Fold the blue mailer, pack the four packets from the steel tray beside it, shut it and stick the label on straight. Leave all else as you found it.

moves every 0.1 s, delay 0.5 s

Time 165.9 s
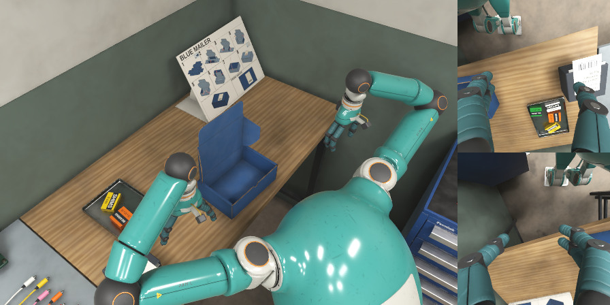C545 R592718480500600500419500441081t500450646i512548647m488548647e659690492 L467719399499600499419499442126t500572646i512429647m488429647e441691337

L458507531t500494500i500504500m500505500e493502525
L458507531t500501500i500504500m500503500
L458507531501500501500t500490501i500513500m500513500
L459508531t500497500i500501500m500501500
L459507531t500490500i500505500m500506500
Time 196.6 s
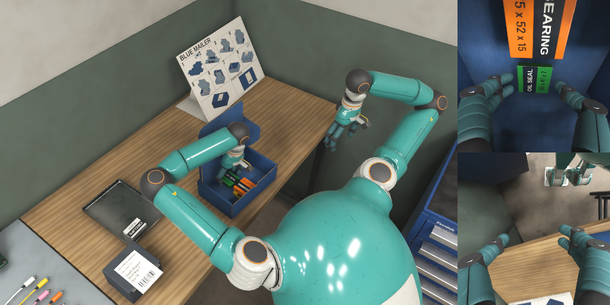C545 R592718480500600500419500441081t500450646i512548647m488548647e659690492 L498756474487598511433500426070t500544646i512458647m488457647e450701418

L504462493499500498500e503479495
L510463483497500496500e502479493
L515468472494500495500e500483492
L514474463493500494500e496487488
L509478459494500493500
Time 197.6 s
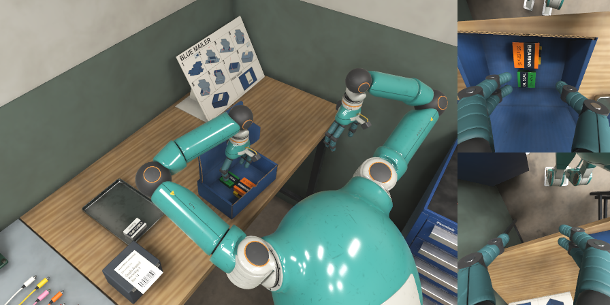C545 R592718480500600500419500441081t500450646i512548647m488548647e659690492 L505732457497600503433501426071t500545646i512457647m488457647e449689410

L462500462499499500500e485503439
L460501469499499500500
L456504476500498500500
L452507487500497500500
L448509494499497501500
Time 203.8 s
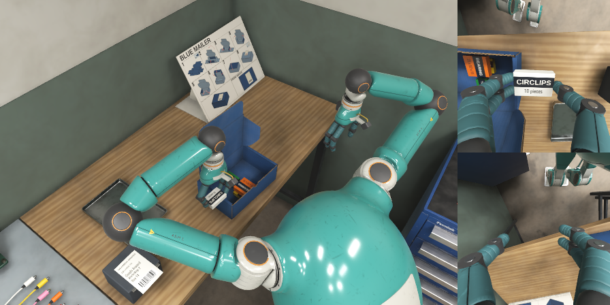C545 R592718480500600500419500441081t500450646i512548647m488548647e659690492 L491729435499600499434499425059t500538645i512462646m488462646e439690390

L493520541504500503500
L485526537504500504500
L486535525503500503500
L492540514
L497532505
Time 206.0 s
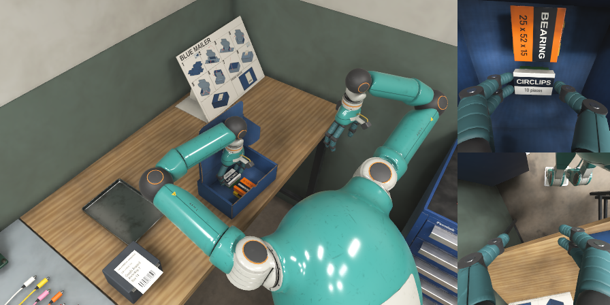C545 R592718480500600500419500441081t500450646i512548647m488548647e659690492 L500753472494600506433500426069t500544646i512457647m488457647e450700417

L500483500
L501472498
L504464495
L511464486498500498500
L518469476497500497500
L519473469496497496500e501481491
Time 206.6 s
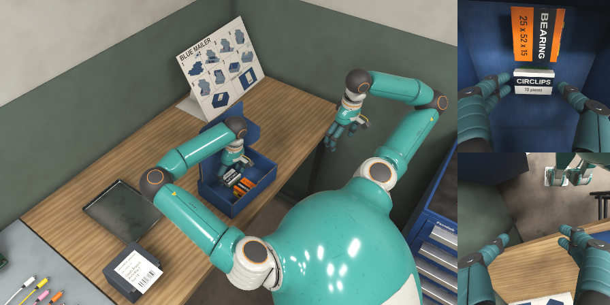C545 R592718480500600500419500441081t500450646i512548647m488548647e659690492 L500751472494600506433500426077t500548646i512454647m488454647e450699417

L515472465496492496500e499480487
L503469464498484498500
L493469467499479499500
L492480479499485499500
hold
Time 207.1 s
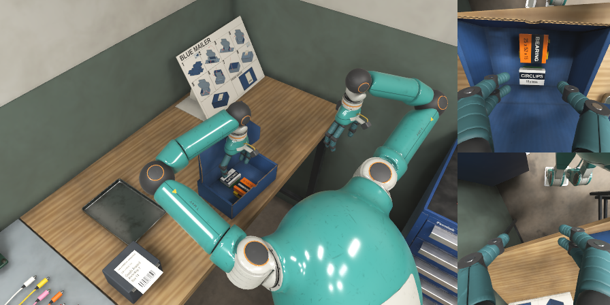C545 R592718480500600500419500441081t500450646i512548647m488548647e659690492 L504735466496600504433500426077t500548646i512454647m488454647e452692416

hold
hold
L500500500
hold
Lt500501500i500498500m500498500
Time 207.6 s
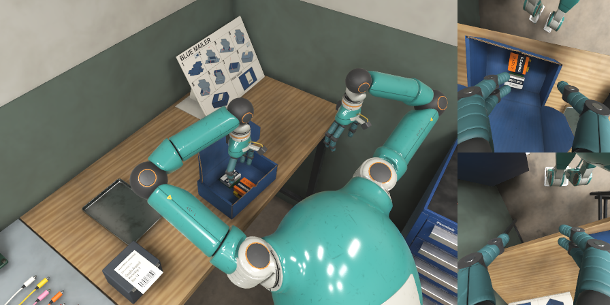C545 R592718480500600500419500441081t500450646i512548647m488548647e659690492 L506720449500600501454501411077t500548646i512454647m488454647e449682405

Lt500508502i500492502m500492502
Lt500517502i500482502m500482502
Lt500520501i500478500m500478500
Lt500518499i500483499m500483499
Li500488498m500488498
Lt500507498m500494499
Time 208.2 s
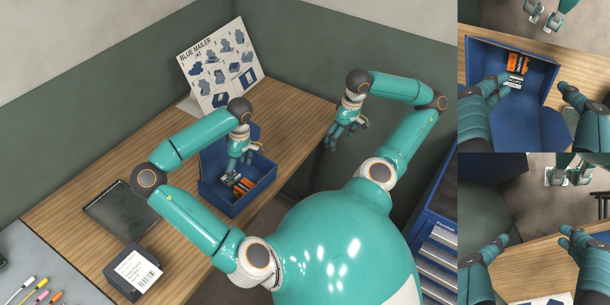C545 R592718480500600500419500441081t500450646i512548647m488548647e659690492 L506720449500600500454500411078t500548646i512453647m488453647e449682406

hold
hold
B498498504
B492491514
B486482528
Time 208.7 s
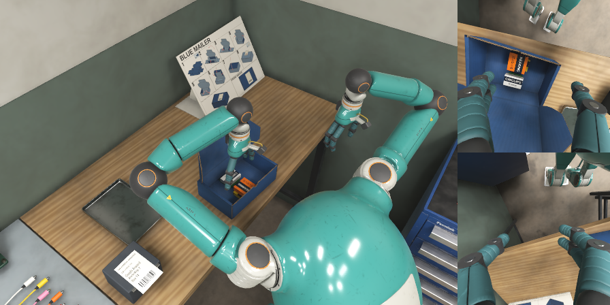C545 R592718480500600500419500441081t500450646i512548647m488548647e659690492 L506720449500600500454500411126t500573646i512427647m488426647e449682406

B480475539
B478471544
B479473542
B483478535
B489487522
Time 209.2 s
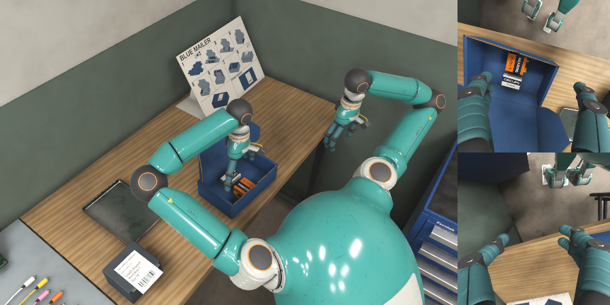C545 R592718481500600500421500439081t500450646i512548647m488548647e659690493 L507720447501600500456500410126t500575645i512426647m488426647e450682403

hold
hold
hold
hold
hold
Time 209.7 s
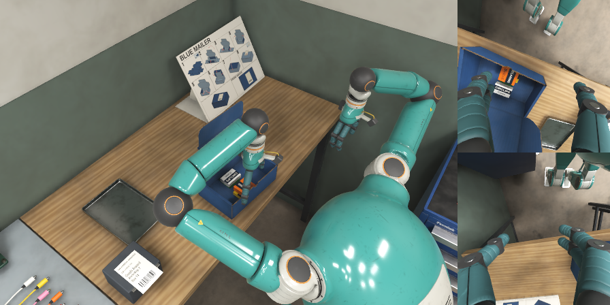C545 R596718482500600500430500428081t500450646i512548647m488548647e659690504 L516720437500600500470500405126t500575645i512426647m488426647e466682385

hold
hold
L496490502508491502500t500497500i500503500m500503500
L493480504516483504500t500488500i500511500m500511500
L493476503519480505500t500487500i500512500m500511500
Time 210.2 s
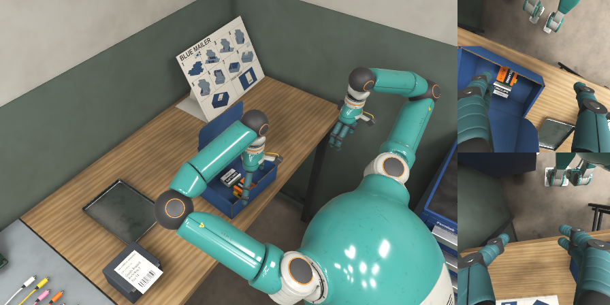C545 R595718482500600500431500428081t500450646i512548647m488548647e659690505 L516720436500600500470500405126t500575645i512426647m488426647e467682383

L493477504520480506500t500489500i500511500m500510500
L492477506519480506500t500492500i500511500m500510500
L491477508519480505500t500494500i500511500m500510500
L491479510519480505500t500495500i500511500m500510500
L490480514519480505500t500495500i500511500m500510500
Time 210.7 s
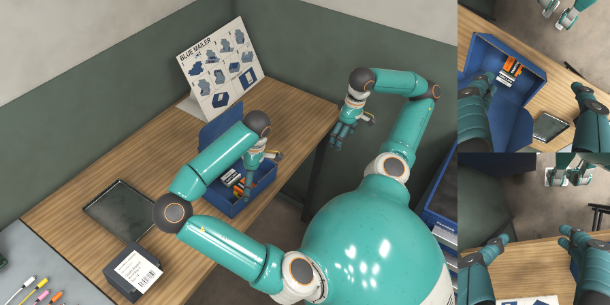C545 R595718482500600500431500428081t500450646i512548647m488548647e659690505 L513713438493598518489517402113t500565646i512435647m488435647e467678377

L489480521519480505500t500494500i500511496m500510498
L487481527519480505500t500492500i500511492m500511495
L485483534519480505500t500491500i500513485m500512489e512489516
L484484540518481505500t500491497i500511487m500513485e514490522
L484484544518481505500t500492493i500509491m500511488
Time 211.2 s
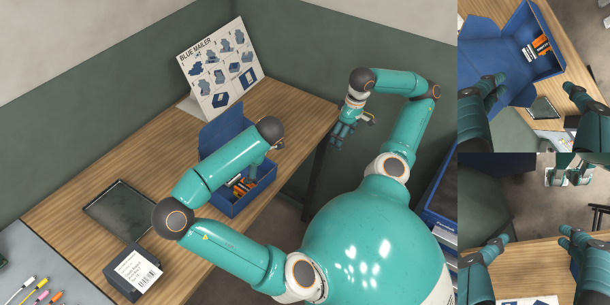C545 R595718482500600500431500428081t500450646i512548647m488548647e659690505 L508701443472585545521551416088t500556646i512451647m488449647e470671371

L484486542517483505500t500492491i500503497m500503494
L490492526511489504500t500489487i500502499m500503498
Lt500489490
Lt500493498i500503499m500503499
L500500499t500495504i500508498m500508498
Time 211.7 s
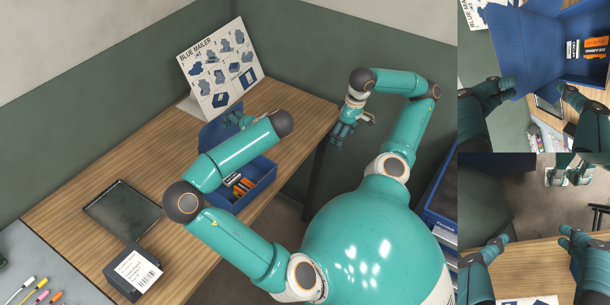C545 R595718482500600500431500428081t500450646i512548647m488548647e659690505 L500692460449566555539575446059t500544644i512469632m488467634e475667378

Lt500504503i500501500m500501500
Lt500501496i500498501m500499501
L497502502t500500495
L485509512497501497500t500498496
L473519522495502495500t500498499i500503499m500503499
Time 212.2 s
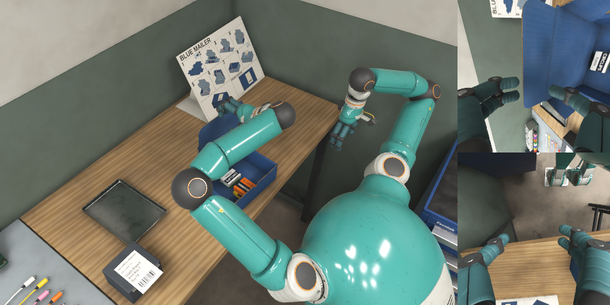C545 R595718482500600500431500428081t500450646i512548647m488548647e659690505 L496688469439556555542583462041t500530632i512472630m488472630e479666386

L477528518500501499500i500499500m500499500e489517503
L490532508506501506500t500499500i500499500m500499500e491513500
L499521500510501510500i500499500
L502509498511500511500
L502504498512500512500
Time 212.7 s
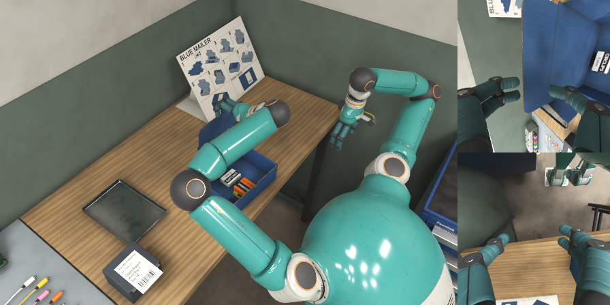C545 R595718482500600500431500428081t500450646i512548647m488548647e659690505 L490692474442561554544580459040t500530630i512472631m488473631e476670387

L503504498513500513500
L503503497513500513500
L503504497513500514500
L502505498513500514500e503505511
L502506498513499514500e504505514
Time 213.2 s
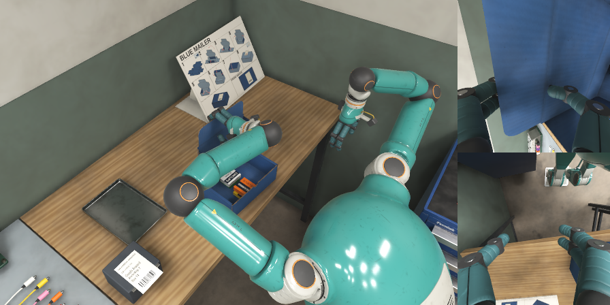C545 R595718482500600500431500428081t500450646i512548647m488548647e659690505 L488701476434543562532590470040t500529630i512472630m488472631e473674387

L502507497513499514500t500502501i500502500e504508516
L502510497513500514500m500502499e504512518
L502513498512500514500t500503502i500503500m500503499e508509520
L502516499511500512500t500501501i500502499m500502499e525488523
L502520500508500509500t500497499i500504499m500504499e543468525
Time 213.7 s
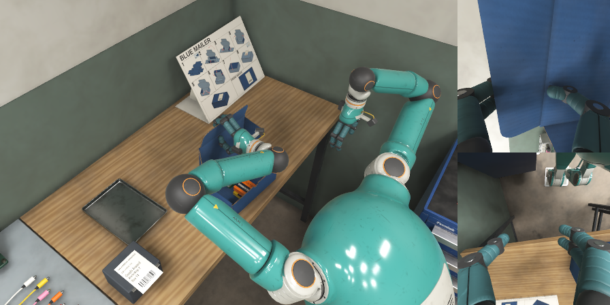C545 R595718482500600500431500428081t500450646i512548647m488548647e659690505 L490702474428510568507600494040t500528628i512470631m488470631e474677391

L499516500505499506500t500493497i500507498m500507498e552464524
L496514499503498504500t500490496i500510497m500510497e540477519
L496516499e530491517
L496520500t500497500i500507498m500507498e524499517
L496521500500499500500t500508503i500502500m500502500e522502517
